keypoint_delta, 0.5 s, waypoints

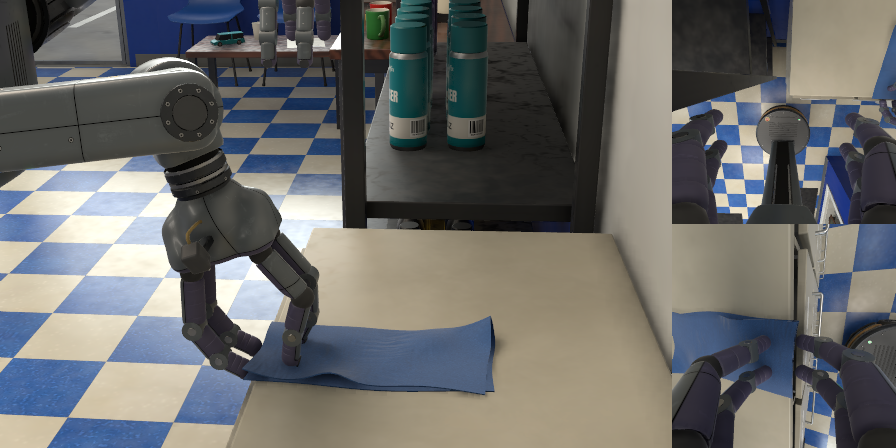R -80 455 805, 30 95 -4, -95 30 11, 31, tips 22 -25 176, 22 25 176, -22 24 176, -22 -26 176. L -55 214 1170, 0 100 0, -12 0 -99, 151, tips 22 88 176, 22 -88 176, -22 -88 176, -22 88 176. Camera 479, -1 37 93, 100 3 0

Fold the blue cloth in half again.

R456527504556455495577478493t500502500i500500500m500500501r500503500 L500500500
